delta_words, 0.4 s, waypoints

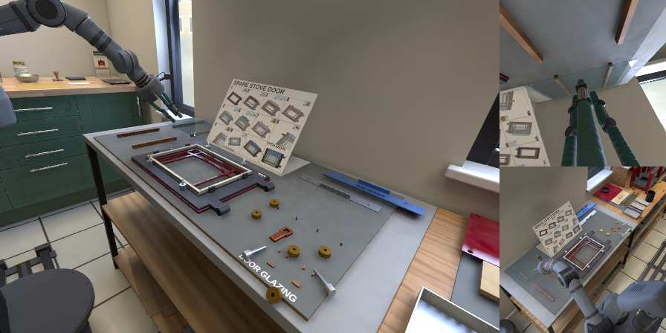R -321 290 1108, 45 76 46, -89 33 33, 30. Base. Camera 385, 3 43 90, 100 -7 0

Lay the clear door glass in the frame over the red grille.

R right 17 down 56 away 16 close 1 B500500500
